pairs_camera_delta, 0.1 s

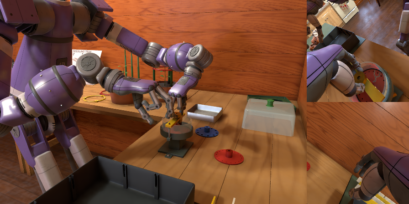R 15 38 625, 46 88 13, 83 -38 -40, 39, tips 15 20 124, 24 74 125, 6 74 126, -10 40 66. L 87 41 846, 1 95 31, 73 -22 65, 22, tips 13 -28 124, 24 -66 125, 6 -65 125, -10 -40 62. Base. Camera 434, -1 -95 -30

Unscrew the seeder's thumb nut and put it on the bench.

R: position x=+0 y=-1 z=+0 rotation rx=-0.1 ry=+0.0 rz=+0.0 grip=+1 thumb thumb_x=+0 thumb_y=+0 thumb_z=+0 index index_x=+0 index_y=+0 index_z=+0 middle middle_x=+0 middle_y=+0 middle_z=+0 ring ring_x=+0 ring_y=+0 ring_z=+0 | L: position x=+0 y=+0 z=+1 rotation rx=-0.7 ry=-25.8 rz=-8.1 grip=-15 thumb thumb_x=+4 thumb_y=-20 thumb_z=-6 index index_x=-2 index_y=+12 index_z=-4 middle middle_x=+0 middle_y=+10 middle_z=-3 ring ring_x=+0 ring_y=+0 ring_z=-1 | base forward=+0 left=+0 turn_left=+0.0
